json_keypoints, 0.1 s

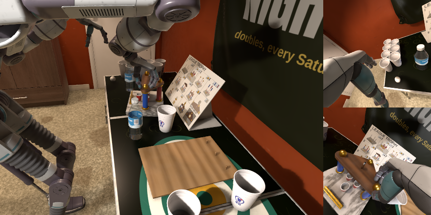R 541 98 177, 2 -1 -100, 100 1 2, 34, tips 21 30 153, 33 85 154, 9 85 154. L 314 581 284, 2 2 -100, -87 -50 -3, 119, tips 21 14 152, 30 -130 154, 6 -130 154. Base. Camera 333 -846 624, 26 81 -52, 96 -28 5
{"right": {"points": [538.7, 99.1, 296.8, 513.7, 97.5, 176.4, 568.0, 98.3, 177.3], "thumb": [20.8, 30.3, 153.3], "index": [33.3, 84.8, 154.4], "middle": [9.0, 85.3, 154.2]}, "left": {"points": [312.0, 578.2, 403.7, 254.1, 545.9, 282.0, 374.5, 615.3, 285.6], "thumb": [21.4, 13.5, 151.9], "index": [29.9, -129.6, 153.6], "middle": [5.8, -130.1, 154.5]}, "base": [0.0, 0.0, 0.000]}

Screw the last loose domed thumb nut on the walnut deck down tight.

{"right": {"points": [538.8, 96.9, 298.3, 516.9, 84.8, 177.9, 564.0, 110.7, 178.7], "thumb": [21.3, 30.6, 153.3], "index": [33.3, 84.4, 154.9], "middle": [9.0, 85.8, 154.3]}, "left": {"points": [312.0, 578.5, 404.0, 254.0, 546.2, 282.2, 374.4, 615.6, 285.9]}}
